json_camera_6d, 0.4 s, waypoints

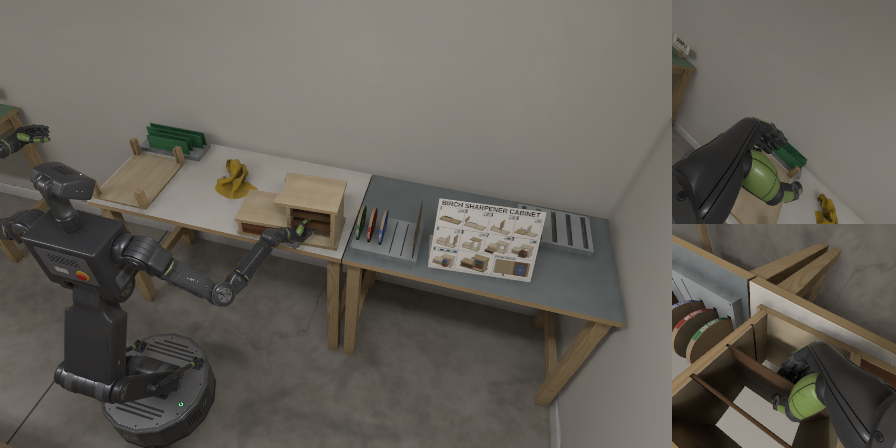R -110 -6 1982, 59 -68 44, 19 64 74, 24, tips 15 27 124, 21 66 125, 4 66 126, -12 67 121, -28 69 109. L -1151 -356 1826, 85 -13 51, 46 65 -60, 60, tips 15 -10 124, 21 -85 126, 4 -84 126, -13 -85 122, -28 -87 109. Base. Camera 1528, 1 -70 -71
{"right": {"position": [-0.110, -0.006, 1.982], "rotation": [0.787, 0.355, -0.504, 0.187, 0.642, 0.744], "gripper": 0.024, "thumb": [0.015, 0.027, 0.124], "index": [0.021, 0.066, 0.125], "middle": [0.004, 0.066, 0.126], "ring": [-0.012, 0.067, 0.121], "little": [-0.028, 0.069, 0.109]}, "left": {"position": [-1.151, -0.356, 1.826], "rotation": [0.251, -0.751, -0.610, 0.465, 0.647, -0.605], "gripper": 0.060, "thumb": [0.015, -0.010, 0.124], "index": [0.021, -0.085, 0.126], "middle": [0.004, -0.084, 0.126], "ring": [-0.013, -0.085, 0.122], "little": [-0.028, -0.087, 0.109]}, "base": [0.000, 0.000, 0.000]}

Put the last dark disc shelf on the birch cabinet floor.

{"right": {"position": [-0.123, 0.049, 1.911], "rotation": [0.789, 0.415, -0.454, 0.156, 0.578, 0.801], "gripper": 0.025, "thumb": [0.015, 0.027, 0.124], "index": [0.021, 0.067, 0.125], "middle": [0.004, 0.066, 0.126], "ring": [-0.012, 0.067, 0.121], "little": [-0.028, 0.069, 0.109]}, "left": {"position": [-1.152, -0.356, 1.826], "rotation": [0.251, -0.750, -0.612, 0.465, 0.647, -0.604], "gripper": 0.060, "thumb": [0.015, -0.010, 0.124], "index": [0.021, -0.085, 0.126], "middle": [0.004, -0.085, 0.126], "ring": [-0.013, -0.085, 0.122], "little": [-0.028, -0.087, 0.109]}, "base": [0.000, 0.000, 0.000]}
